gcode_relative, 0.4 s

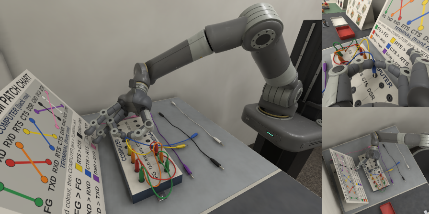R 754 85 910, 40 80 -45, 90 -44 2, 1, tips 0 -17 157, 30 95 176, 0 8 160, -30 95 176. Base. Camera 766 480 1213, -26 -85 -46, -96 29 1

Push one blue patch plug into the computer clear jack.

G91 G1 X0.8 Y1.2 Z-1.9 A0.5 B0.2 C0.1 S0.0
M100 (thumb) 0.0 -6.3 4.2
M100 (index) 0.0 -2.8 1.5
M100 (middle) 0.0 7.3 5.9
M100 (ring) 0.0 -2.8 1.5
